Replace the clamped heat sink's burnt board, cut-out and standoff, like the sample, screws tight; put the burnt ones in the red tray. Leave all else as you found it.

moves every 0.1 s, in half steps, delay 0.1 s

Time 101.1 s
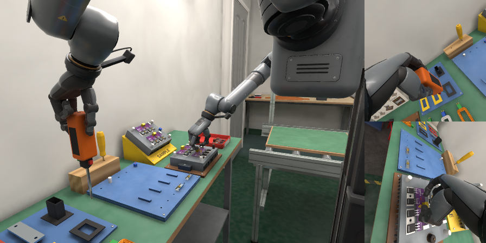C514 R516587479503599513412508454012t517527608i526565609m506544575r487540566e609496514 L440532368503600500589497455035t515479623i526429625m506427624r486457557e512450293

R475500432497534504500
R473500428497536504500
R473498428497538504500e477572458
R473498428497538504500
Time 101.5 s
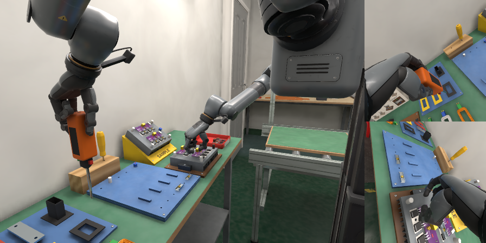C514 R511587465503599510403505477012t517527608i526565609m506544575r487540566e608512507 L440532368503600500589497455035t515479623i526429625m506427624r486457557e512450293

R473498428497536504500
R473498428497536504500
R474498430496538502500
R473498428496538502500
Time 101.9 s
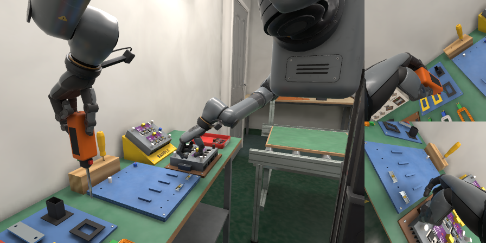C514 R505587449503600507400503505012t517527608i526565609m506544575r487540566e602526496 L440532368503600500589497455035t515479623i526429625m506427624r486457557e512450293

R474500430497536504500e455544429
R476506434497536504500e457536428
R477512440497536504500e463532427
R482524449497536504500e470528427
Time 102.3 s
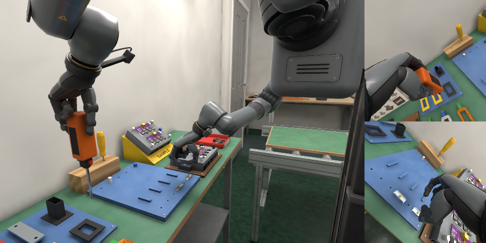C514 R499587435502600503406501533012t517527608i526565609m506544575r487540566e593536480 L440531368503600500589497455035t515479623i526429625m506427624r486457557e512450293

R486534462497534504500
R490538473496530502500
R494536485498524501500
R498526492499516503500
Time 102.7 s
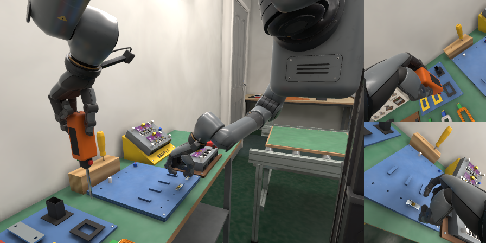C514 R495594426501600501417500556012t517527608i526565609m506544575r487540566e588541466 L440532368503600500589497455035t515479623i526429625m506427624r486457557e512450293

R500518496499508503500
R501508497500504500500
R500502500
hold
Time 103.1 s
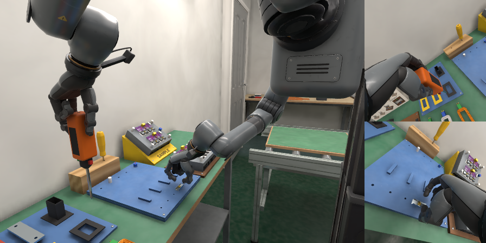C514 R495598424500600500422500563012t517527608i526565609m506544575r487540566e587542462 L440532368503600500589497455035t515479623i526429625m506427624r486457557e512450293

hold
R501508502
R502516504
R501520502
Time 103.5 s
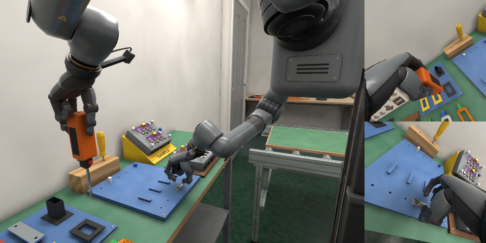C514 R495599424500600500422500563012t517527608i526565609m506544575r487540566e587542462 L440532368503600500589497455035t515479623i526429625m506427624r486457557e512450293

R503518501
R502512499
hold
hold
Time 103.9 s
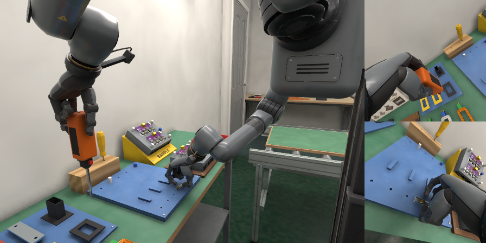C514 R495603425500600500422500563012t517527608i526565609m506544575r487540566e587543461 L440532368503600500589497455035t515479623i526429625m506427624r486457557e512450293

hold
Rt500505500i499494500
hold
Ri499494500
Ri499494500
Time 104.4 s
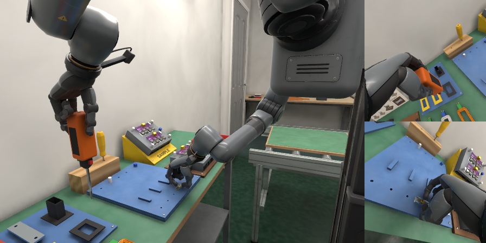C514 R495603425500600500422500563005t517531608i525560609m506544575r487540566e587543461 L440532368503600500589497455035t515479623i526429625m506427624r486457557e512450293

Rt500501500i499494500
Rt500502499i499494499
R501500502t501500499i500498498
Rt501503498i500497497m500500497r500500498
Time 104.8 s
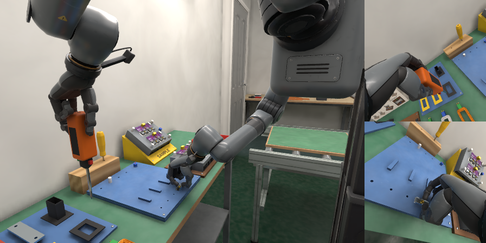C514 R495602425500600500422500563002t517531608i525555610m506544575r487540566e587543461 L440532368503600500589497455035t515479623i526429625m506427624r486457557e512450293

R501496502r500500497
R502488499t501505498i500496498m500500497r500500497
R503472501m500500497r500500497
R504452507m500500497r500500497e500496518
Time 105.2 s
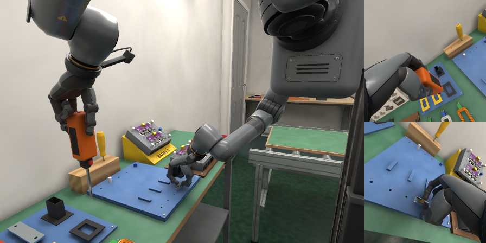C514 R495601425500600500422500563002t517531607i525555609m506544571r487540563e587543461 L440532368503600500589497455035t515479623i526429625m506427624r486457557e512450293

R510438519m500500497r500500497
R520430537
R531440558m500500497r500501498
R539458577500498500500
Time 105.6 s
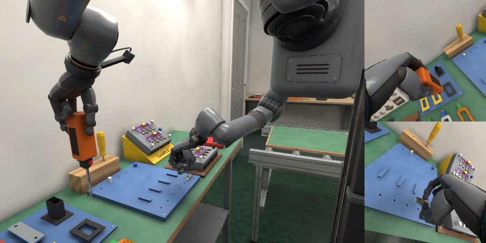C514 R498587430500600500422500563002t517531607i525555609m506544568r487540560e590542467 L440532368503600500589497455035t515479623i526429625m506427624r486457557e512450293

R545478589e563482566
R549492596e567476566
R549500596e570472560
R548502594e574466554 Lt508449475i498528489
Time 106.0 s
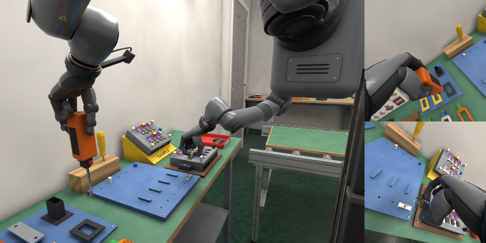C514 R508583450500600500421500562002t517531607i525555609m506544566r487541559e603538480 L440532368503600500589497455035t515479623i526429625m506427624r486457557e512450293

R548502590t500505499m500501499r500501499e569462549
R545500585e564460543
R538508571e553464531
R526522552
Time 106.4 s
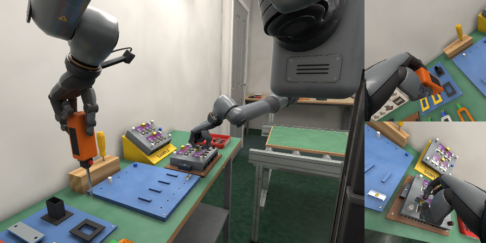C514 R518583468500600500421500562002t517531608i525555609m506545565r487542558e618531490 L440532368503600500589497455035t514480623i526429624m506427624r486457557e512450293

R517530532
R508526514
R502518504
hold
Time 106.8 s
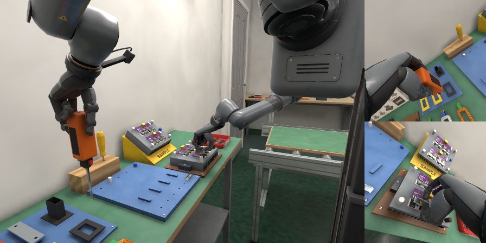C514 R521589474500600500421500562002t516532608i525555609m506545565r487542558e624527492 L440532368503600500589497455035t514480623i526429624m506427624r486457557e512450293

hold
hold
R502504504498502501500
R501508506
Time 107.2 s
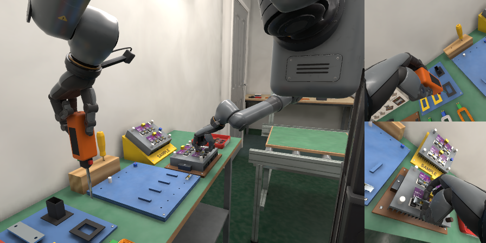C514 R521589474500600500421500562002t516532608i525555609m506545565r487542558e624528492 L440532368503600500589497455035t514480623i526429624m506427624r486457557e512450293

R502508504
R501506502
R502504499
R502504499
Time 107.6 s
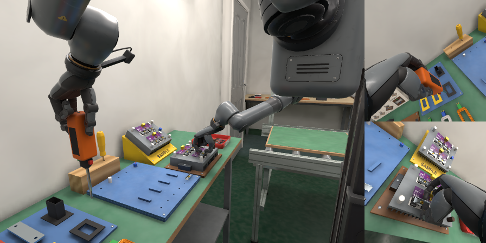C514 R521591475500600500422500563002t516532608i525555609m506545565r487542558e624528492 L440532368503600500589497455035t514480623i526429624m506427624r486457557e512450293

R500504500
R500504500
R500506500
R500508500
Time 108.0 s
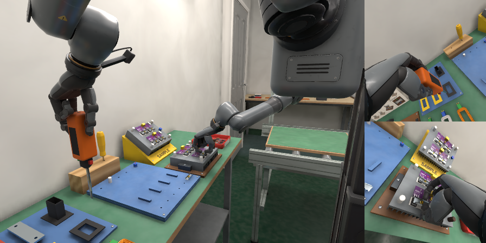C514 R521592475499600500422500562002t516531608i525555609m506545565r487542558e624528491 L440531368503600500589497455035t514480623i526429624m506427624r486457557e512450293

hold
hold
hold
R500506500
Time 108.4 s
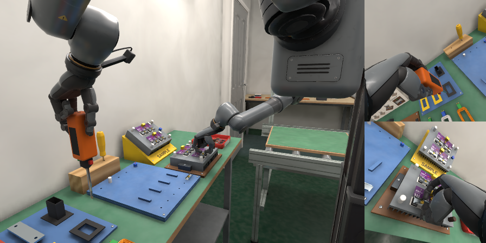C514 R521592475499600500422500562003t516531607i525555609m506545565r487542558e624528491 L440531368503600500589497455035t514480623i526429624m506427624r486457557e512450293

R499504498
R498504496
R499506498
R502504504t503505498
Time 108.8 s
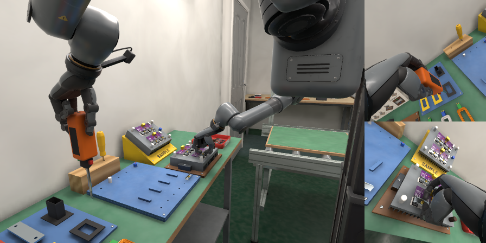C514 R521592474500600500422500562002t516531608i525555609m506545565r487542558e624528491 L440532368503600500589497455035t514480623i526429624m506427624r486457557e512450293

R504500507
R502500508
R501502506
R499502503
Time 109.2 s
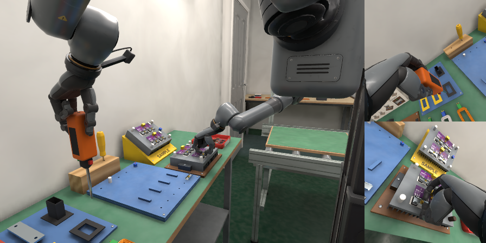C514 R521592475500600500422500562003t517531608i525555609m506545565r487542558e624528491 L440532368503600500589497455035t514480623i526429624m506427624r486457557e512450293

R499502498
hold
hold
hold
Rt501505498i500497499
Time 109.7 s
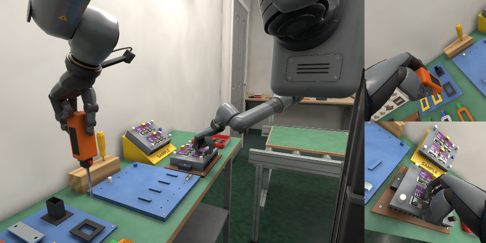C514 R521592475500600500422500562003t518531608i525555609m506545565r487542558e624528491 L440531368503600500589497455035t514480623i526429624m506427624r486457557e512450293

R498500501t500502499i500498499
Rt500499500i500501500
hold
R500490500t500498500i500503500
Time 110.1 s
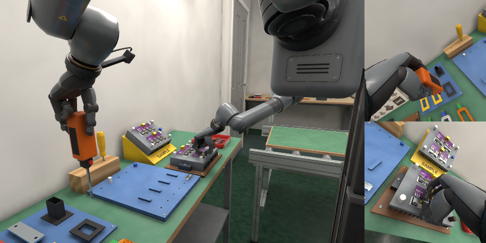C514 R521592475500600500422500562004t517530608i525555609m506545565r487542558e624528491 L440532368503600500589497455035t514480623i526429624m506427624r486457557e512450293

R499480498t500497500i500503500
R498474492t500495500i501508500m500499503r500499503
R492472481i501508500m500499505r500499505e487502505
R481482460t500499500m500499507r500499506e469514494
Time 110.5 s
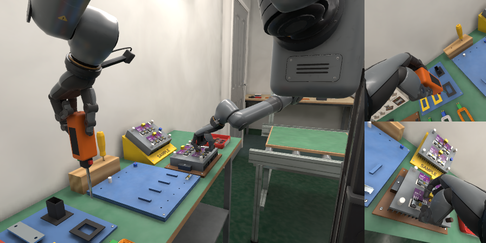C514 R520588474500600500422500563011t517526608i525562609m506544567r487541560e624528491 L440532368503600500589497455035t514480623i526429624m506427624r486457557e512450293

R471492441t500502500m500500506r500499505
R461498423m500500504
R457500410r500500502
R455510406m500500501e431536451
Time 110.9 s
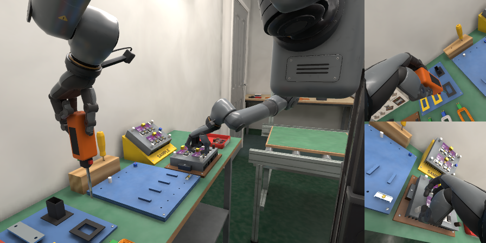C514 R513587460500600500422500563012t517527608i526565609m506544574r487540565e615533487 L440531368503600500589497455035t514480623i526429624m506427624r486457557e512450293

R459522415r500500501e436528452
R470536439e456520460
R484546461e474514468
R492540481
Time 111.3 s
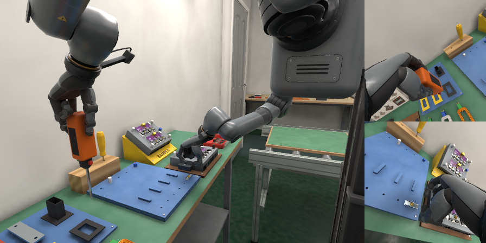C514 R505593444500600500422500563011t517527608i526565609m506544574r487540566e602540477 L440532368503600500589497455035t514480623i526429624m506427624r486457557e512450292

R498526492
R499512498
R500504500
Lt510449475
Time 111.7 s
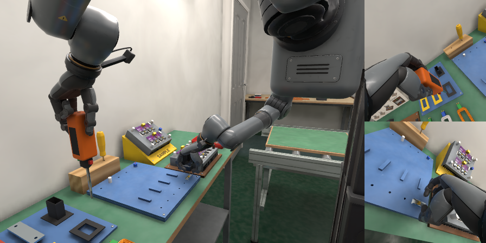C514 R504598442500600500422500563011t517527608i526565609m506544574r487540567e601541474 L440531368503600500589497455035t514480623i526429624m506427624r486457557e512450292

hold
R503502501
R501508502
R501516502
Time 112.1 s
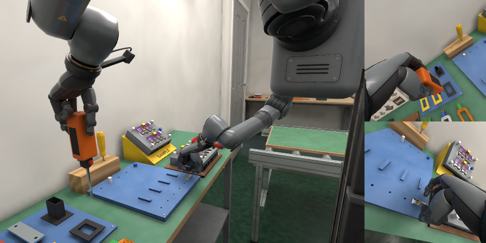C514 R504598442500600500422500563011t517527608i526565609m506544574r487540567e601541474 L440532368503600500589497455035t515480624i526429624m506427624r486457557e512450293

R500520500
R500522500
hold
R503504501
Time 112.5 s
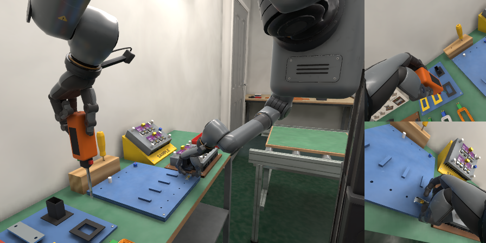C514 R504602443500600500422500563011t517527608i526565609m506544574r487540567e601541473 L440532368503600500589497455035t515480624i526429624m506427624r486457557e512450293

hold
hold
Rt500502500i500497500
R500500500t500505500i500495500
Ri500495500
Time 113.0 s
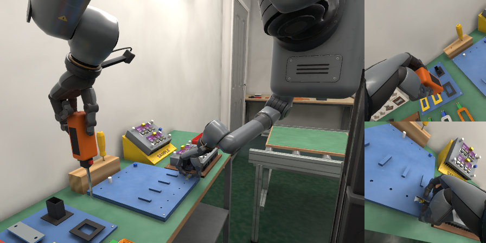C514 R504603443500600500422500563009t517528608i525564609m506544574r487540567e601541473 L440532368503600500589497455035t515480624i526429624m506427624r486457557e512450293

Ri500495500
Ri500495500
Rt500501500i500495500
Ri500499500
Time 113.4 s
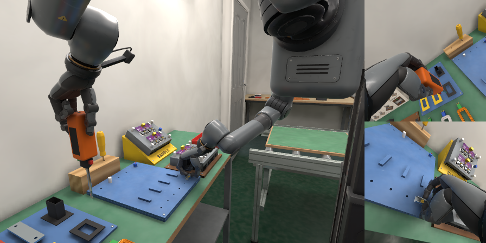C514 R504603443500600500422500563002t517532608i525558609m506544574r487540567e601542473 L440532368503600500589497455035t515480624i526429624m506427624r486457557e512450293

Rt500501499i500499499
R502498499t501503498i500497498m500500497r500500497
R500490500i500497498
R501478502t501504499i500495498m500500497r500500497 Lt508449475
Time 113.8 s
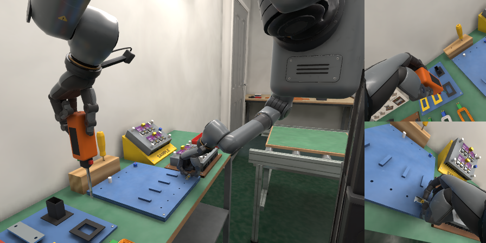C514 R504602442500600500422500563002t517532607i525557609m506544573r487540565e601542473 L440532368503600500589497455035t515480624i526429624m506427624r486457557e512450293

R504458507m500500497r500500497
R508440516m500500497r500500497e508490523
R520430537m500500497r500500497e520482537
R531434558m500500497r500501497e538478546
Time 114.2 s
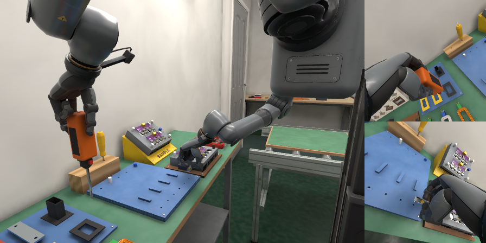C514 R505592445499600499422500563002t517532608i525556609m506544569r487540561e602540476 L440532368503600500589497455035t515480623i526429624m506427624r486457557e512450293

R542454579e557470551
R552478593m500501498e569462554
R554492601e574454554
R555498602e574448549
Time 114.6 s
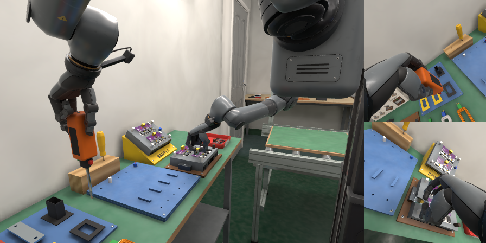C514 R515584462499600499422500563002t517532608i525556609m506544566r487541559e614534486 L440532368503600500589497455035t515480623i526429624m506427624r486457557e512450293

R552502597e569444540
R548504590e561444533
R540512571502500499500
R529524550
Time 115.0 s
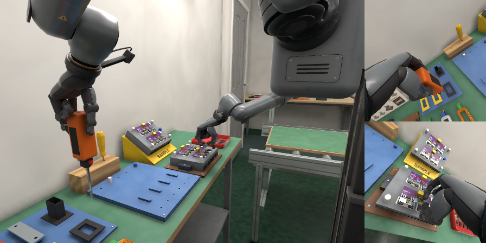C514 R526584483500600500422500562002t517532608i525556609m506545566r487541559e629522496 L440531368503600500589497455035t515480623i526429624m506427624r486457557e512450293

R515528528
R506524511
R501514502
hold
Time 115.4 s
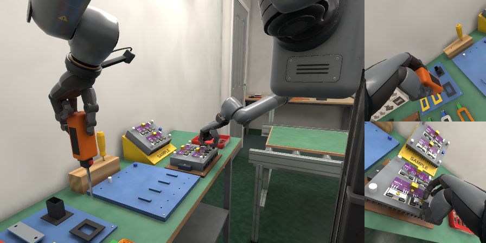C514 R529589488500600500422500562002t517532608i525556609m506545566r487541559e633519496 L440532368503600500589497455035t515480623i526429624m506427624r486457557e512450293

hold
hold
R500504500
R498508501
R500506500
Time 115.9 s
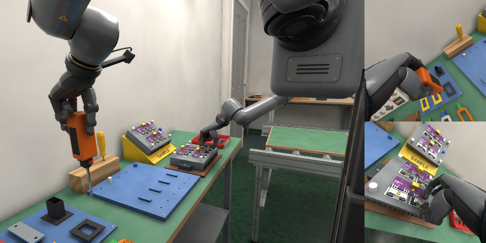C514 R529590488500600500422500562002t517532608i525556609m506545566r487541559e633520496 L440532368503600500589497455035t515480623i526429624m506427624r486457557e512450292

R500504500
R500504500
R500504500
R502504499
